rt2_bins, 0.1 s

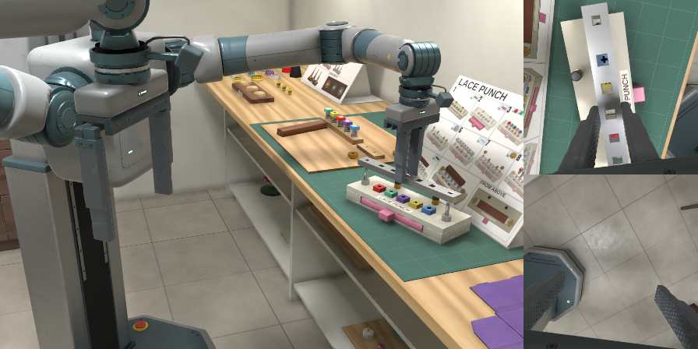R 400 -451 1072, 0 0 -100, 0 -100 0, 128. L 682 185 906, 0 0 -100, -55 -84 0, 30. Base. Camera 774 -987 1382, -32 86 -39, 94 35 0

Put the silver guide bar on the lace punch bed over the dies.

0 128 128 128 128 128 128 0 128 128 127 128 128 128 216 128 128 128
